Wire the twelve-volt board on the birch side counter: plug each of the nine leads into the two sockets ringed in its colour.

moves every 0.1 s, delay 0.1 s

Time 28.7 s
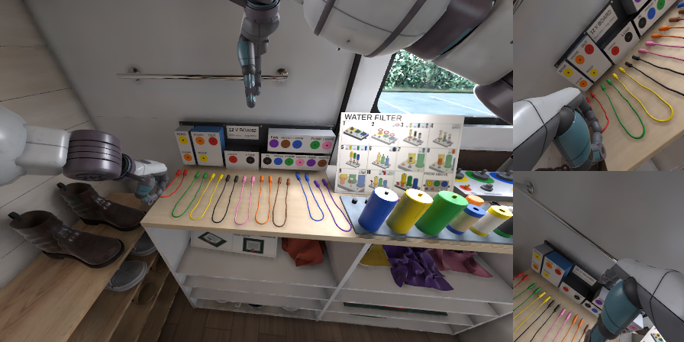C535 R498524374499600500501500600119t521486652i530630654m506630655e602508313 L419598354480598503489500401000t524457632i529440634m509445578e349492257 E500535

L502463523
L503465524501499500500
L503469526502499500500
L503471527503499500500
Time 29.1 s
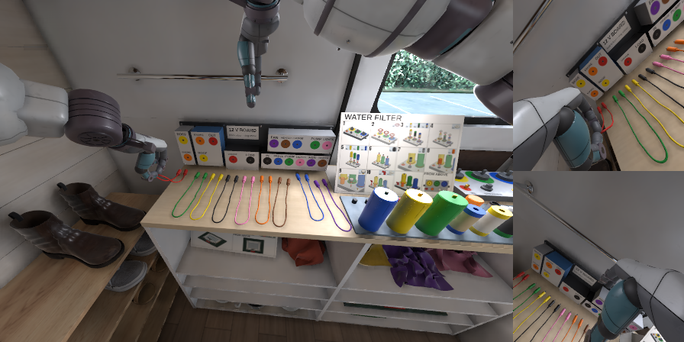C535 R498524374499600500501500600119t521486652i530630654m506630655e602508313 L420583363480598502490500400000t524457632i529440634m509445578e355483258 E500535

L503474529504500500500
L503474529505500500500
L503476529505500500500
L503476529505500500500
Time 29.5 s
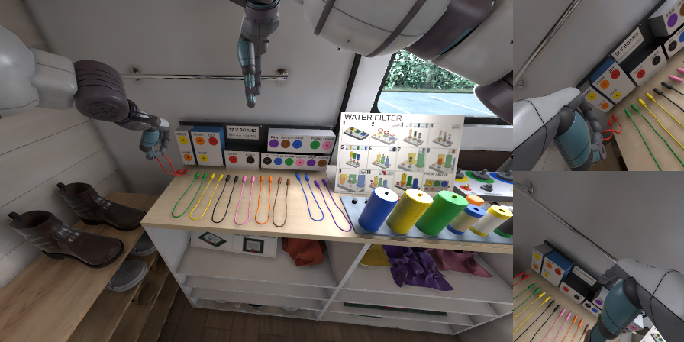C535 R498524374499600500501500600119t521486652i530630654m506630655e602508313 L421572375480598507491505401000t524457632i529440634m509445578e360479262 E500535

L504477528505500499500
L503480525506500499500
L504483522507501499500
L504485520508501500500
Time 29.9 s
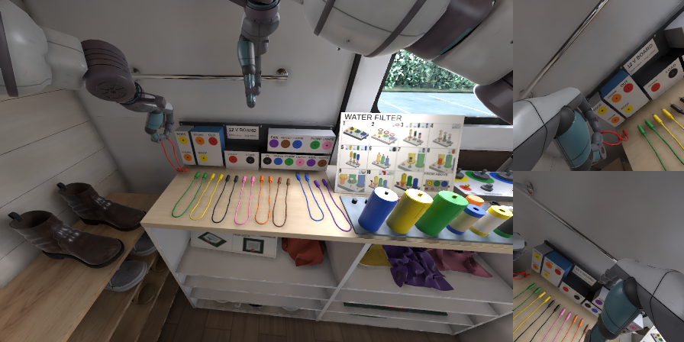C535 R498524374499600500501500600119t521486652i530630654m506630655e602508313 L423562386481597513491512401000t524457632i529440634m509445578e364476265 E500535

L504487517509500500500
L504489515510500499500
L504491514509500499500
L504492513508500499500
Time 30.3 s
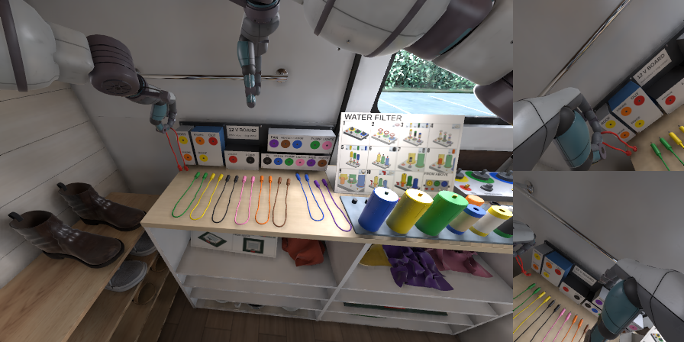C535 R498524374499600500501500600119t521486652i530630654m506630655e602508313 L425557394481595525491523403000t524457632i529440634m509445578e365476267 E500535

L503494510507500499500
L502496507505500500500
L501498503503500500500
hold
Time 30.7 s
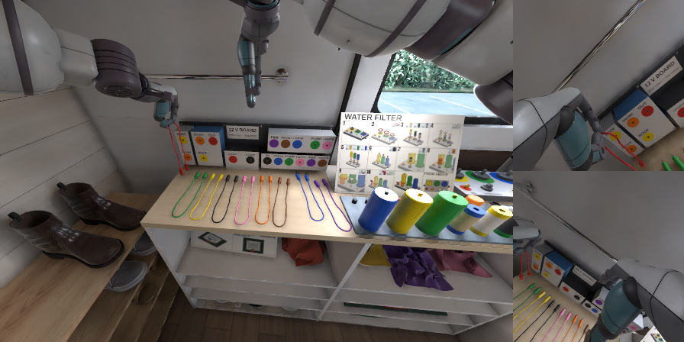C535 R498524374499600500501500600119t521486652i530630654m506630655e602508313 L426554399482592534491533406000t524457632i529440634m509445578e365478269 E500535

hold
hold
hold
hold
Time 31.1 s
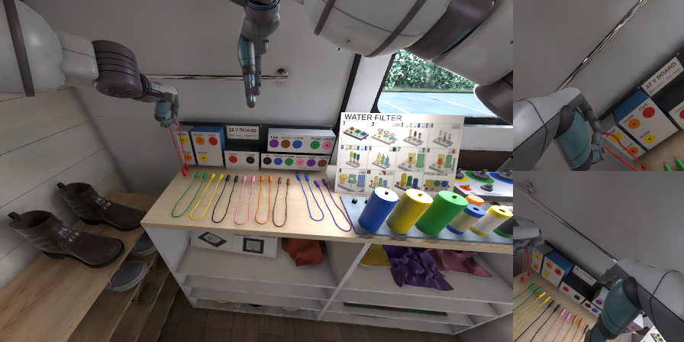C535 R498524374499600500501500600119t521486652i530630654m506630655e602508313 L426554399482592534491533406000t524457632i529440634m509445578e364479269 E500535

hold
hold
hold
hold
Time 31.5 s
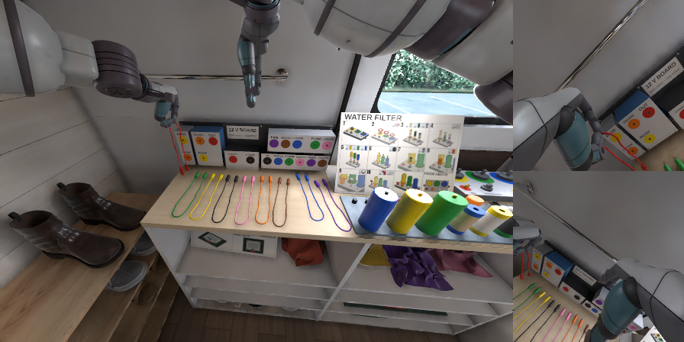C535 R498524374499600500501500600119t521486652i530630654m506630655e602508313 L426554399482592534491533406000t524457632i529440634m509445578e364479269 E500535

hold
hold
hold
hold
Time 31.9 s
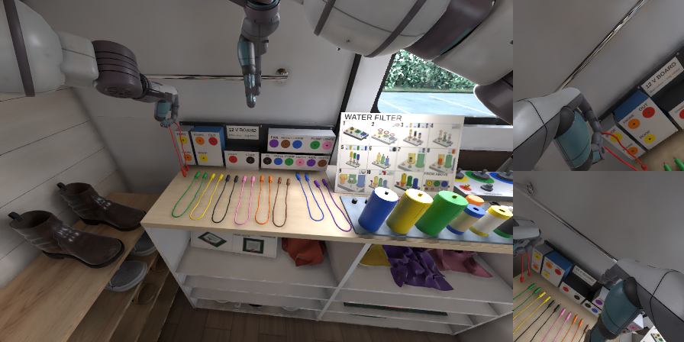C535 R498524374499600500501500600119t521486652i530630654m506630655e602508313 L426554399482592534491533406000t524457632i529440634m509445578e364479269 E500535

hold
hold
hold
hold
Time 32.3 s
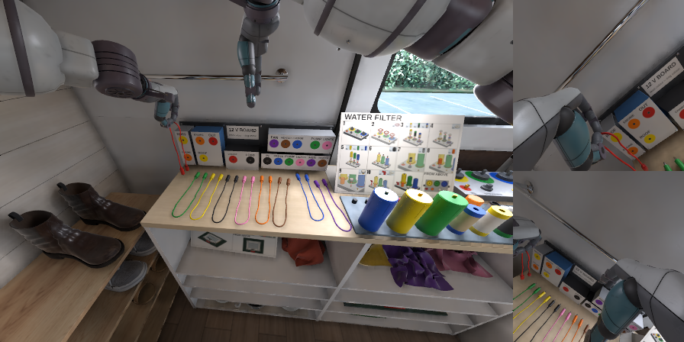C535 R498524374499600500501500600119t521486652i530630654m506630655e602508313 L426554399482592534491533406000t524457632i529440634m509445578e364479269 E500535

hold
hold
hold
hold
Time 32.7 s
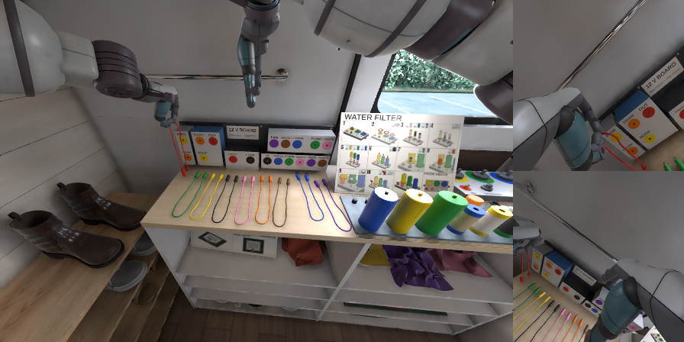C535 R498524374499600500501500600119t521486652i530630654m506630655e602508313 L426554399482592534491533406000t524457632i529440634m509445578e364479269 E500535

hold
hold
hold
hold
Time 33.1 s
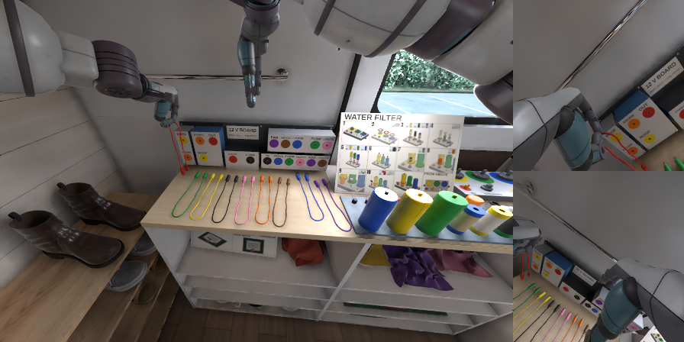C535 R498524374499600500501500600119t521486652i530630654m506630655e602508313 L426554399482592534491533406000t524457632i529440634m509445578e364479269 E500535

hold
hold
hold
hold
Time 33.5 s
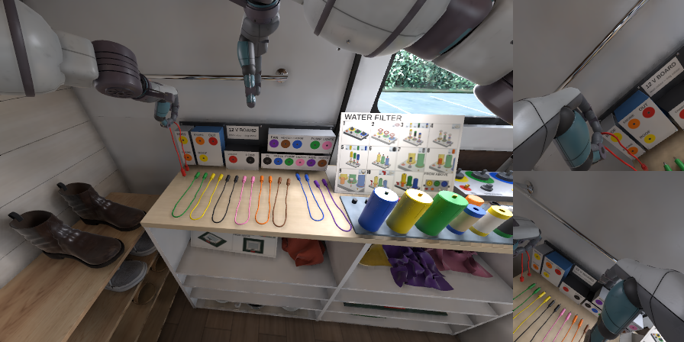C535 R498524374499600500501500600119t521486652i530630654m506630655e602508313 L426554399482592534491533406000t524457632i529440634m509445578e364479269 E500535

L500501497498500500500
L500503493496500500500
L501506487493500501500
L501509482490500501500
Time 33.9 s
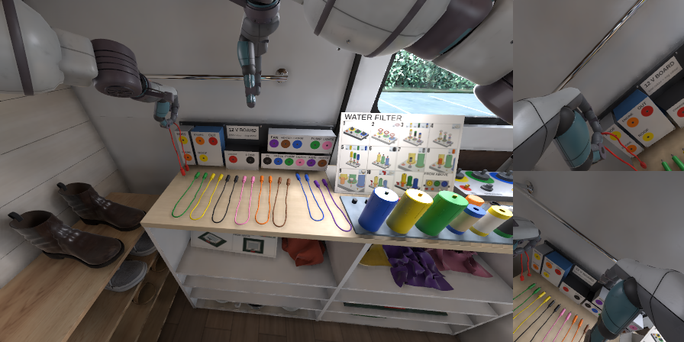C535 R498524374499600500501500600119t521486652i530630654m506630655e602508313 L426555397482593531491530405000t524457632i529440634m509445578e365477268 E500535

L501512478488500501500
L500516475487500501500
L499521472488500501500
L497525469490500501500
